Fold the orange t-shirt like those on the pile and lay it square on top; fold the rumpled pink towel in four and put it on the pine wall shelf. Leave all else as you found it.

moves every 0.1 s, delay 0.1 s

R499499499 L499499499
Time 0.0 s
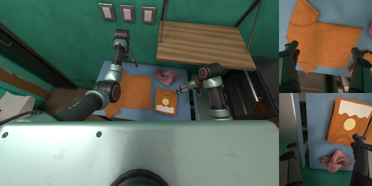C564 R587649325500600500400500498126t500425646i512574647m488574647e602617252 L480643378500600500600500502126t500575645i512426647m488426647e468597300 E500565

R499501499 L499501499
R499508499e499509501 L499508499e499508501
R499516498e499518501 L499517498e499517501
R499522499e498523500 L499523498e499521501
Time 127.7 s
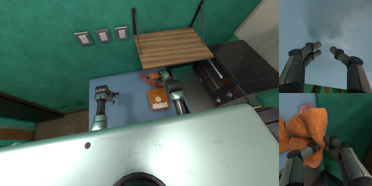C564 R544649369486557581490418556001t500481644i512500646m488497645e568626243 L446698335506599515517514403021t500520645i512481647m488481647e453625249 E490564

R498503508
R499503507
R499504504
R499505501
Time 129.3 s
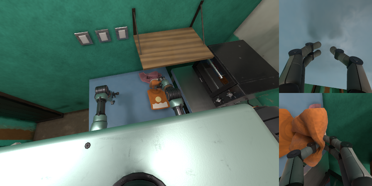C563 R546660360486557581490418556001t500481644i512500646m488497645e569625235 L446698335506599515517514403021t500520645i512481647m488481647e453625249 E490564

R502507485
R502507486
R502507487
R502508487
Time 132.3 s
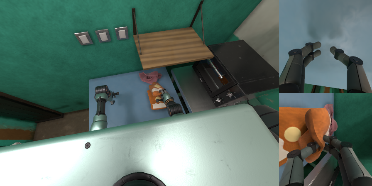C563 R549674341486557581490418556001t500481644i512500646m488497645e572619219 L446698335506599515517514403021t500520645i512481647m488481647e453625249 E490564

R501505491
R501507490
R501508489
R501508489
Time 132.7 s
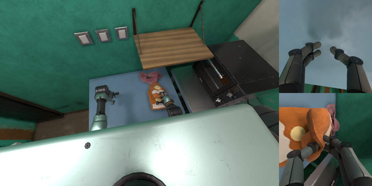C563 R550676338486557581490418556001t500481644i512500646m488497645e572618217 L446698335506599515517514403021t500520645i512481647m488481647e453625249 E490564

R502509489499500499500
R502510489
R501511489
R501512489
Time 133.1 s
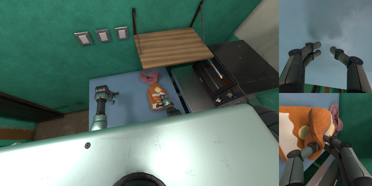C563 R550681333486558580490418557001t500481644i512500646m488497645e572616215 L446698335506599515517514403021t500520645i512481647m488481647e453625249 E490564

R502513489
R502513489
R502513490
R501513491
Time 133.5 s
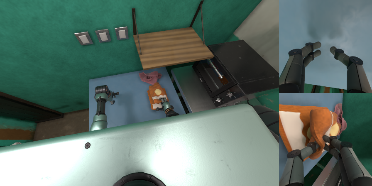C563 R551687329486558580490418557001t500481644i512500646m488497645e572616213 L446698335506599515517514403021t500520645i512481647m488481647e453625249 E490564

R501512492
R501511492
R501510493
R501510493
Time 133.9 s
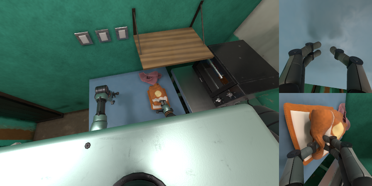C563 R552692326486558580490418557001t500481644i512500646m488497645e572616213 L446698335506599515517514403021t500520645i512481647m488481647e453625249 E490564

R501509495
R501508495
R501507495
R501507496
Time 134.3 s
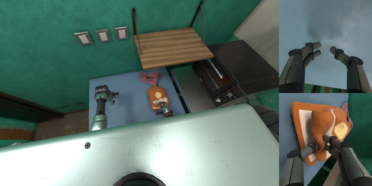C563 R552696324486558580490418557001t500481644i512500646m488497645e572616214 L446698335506599515517514403021t500520645i512481647m488481647e453625249 E490564

R500506496
R500503497
hold
hold
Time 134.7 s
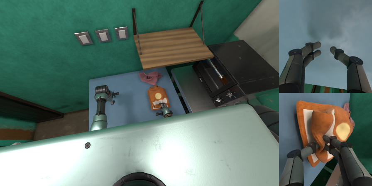C563 R552699323486558580490418557001t500481644i512500646m488497645e572616214 L446698335506599515517514403021t500520645i512481647m488481647e453625249 E490564

hold
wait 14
R500498499t500519492i500486492m500487492
R500497499499500500500t500511496i500498497m500500497
R500497499498499500500t500499500i500516500m500517501
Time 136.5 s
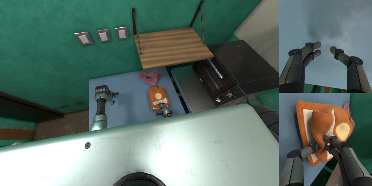C563 R552698323486558580490418557001t500481644i512500646m488497645e572616214 L446698335506599515517514403021t500520645i512481647m488481647e453625249 E490564

R500496498497499500500t500494502i500521501m500526502
R501496496496500500500t500492502i500523501m500526502
R501496494494500499500t500493502i500518501
R501497492492500498500t500497500i500508500m500507500
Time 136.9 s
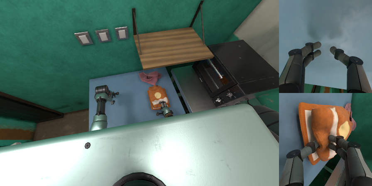C563 R552697322486562578489421561024t500477645i512517646m488518647e573616213 L446698335506599515517514403021t500520645i512481647m488481647e453625249 E490564

R502497489490500498500i500502500m500501500
R502499486488500498500
R502500484487500498500
R503500483486500498500
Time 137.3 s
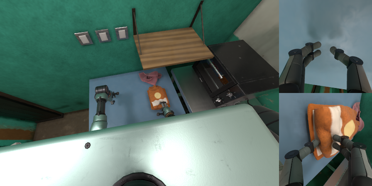C563 R553697318488573567487432572034t500474645i512525646m488525647e573614211 L446698335506599515517514403021t500520645i512481647m488481647e453625249 E490564

R503500483486500498500
R503499484486500498500
R502496487487501498500
R501493492489504498500
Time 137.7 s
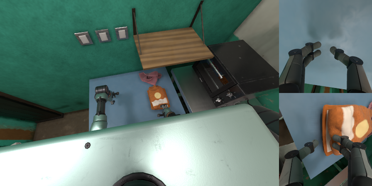C563 R554698311490586551485448584034t500474645i512525646m488525647e574613210 L446698335506599515517514403021t500520645i512481647m488481647e453625249 E490564

R500492497492508499500
R499491499493510500500
R499491500493510500500
R500491500493510499500
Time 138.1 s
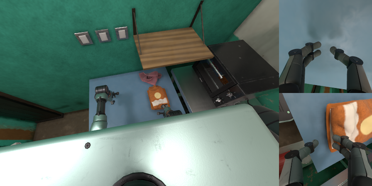C563 R555695308496592539493461592034t500474645i512525646m488525647e571615212 L446698335506599515517514403021t500520645i512481647m488481647e453625249 E490564

R500492500493510499500
R500493500493511500500
R500493500494511501500
R499493501495512501500
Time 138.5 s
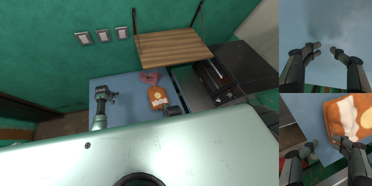C563 R555692308502596529507471595034t500474645i512525646m488525647e567617215 L446698335506599515517514403021t500520645i512481647m488481647e453625249 E490564

R499494502495513502500
R499494504496514502500
R499494505496514502500
R499494506496514502500
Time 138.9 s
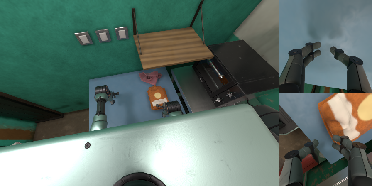C563 R555689309504598521527478594034t500474645i512525646m488525647e565619219 L446698335506599515517514403021t500520645i512481647m488481647e453625249 E490564

R499495507496514501500
R499496507496514501500
R499496507495515502500
R499496507495515502500
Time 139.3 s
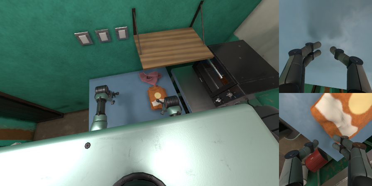C563 R554687312506599514547485587034t500474645i512525646m488525647e564622226 L446698335506599515517514403021t500520645i512481647m488481647e453625249 E490564

R499497507496515502500
R499498506497515502500
R499499506498515502500
R499499505499515502500
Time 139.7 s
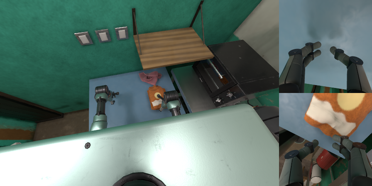C563 R554686315505600506566492575034t500474645i512525646m488525647e564625233 L446698335506599515517514403021t500520645i512481647m488481647e453625249 E490564

R499499505500515502500
R499499505500514501500
R499500505499514501500
R499500505499513502500
